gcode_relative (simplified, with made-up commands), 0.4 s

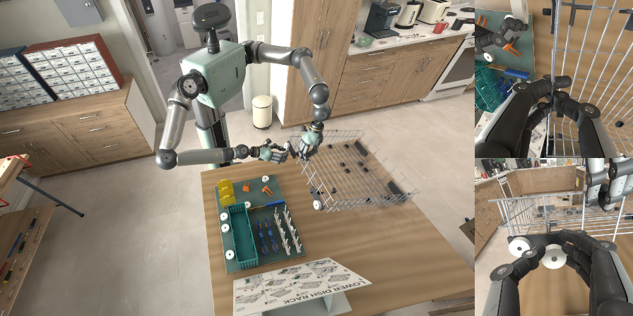R 535 -47 170, 61 74 -28, 78 -63 1, 22, tips 0 -21 145, 23 16 146, 0 19 147, -23 22 147. L 655 -43 209, 2 -32 -95, 59 77 -24, 0, tips 0 -4 140, 23 13 136, 0 -12 148, -23 3 143. Base. Camera 914 -732 1014, -49 45 -75, 75 66 -10

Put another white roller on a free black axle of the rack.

T1 G91 G1 X5.8 Y5.0 Z-1.5 A0.6 B-0.5 C-0.8 S19.8
T1 M100 (thumb) 0.0 -5.1 1.6
T1 M100 (index) 0.0 1.3 0.0
T1 M100 (middle) 0.0 2.4 0.1
T1 M100 (ring) 0.0 4.1 1.2
T2 G91 G1 X0.0 Y0.0 Z0.0 A0.0 B0.0 C0.0 S0.1
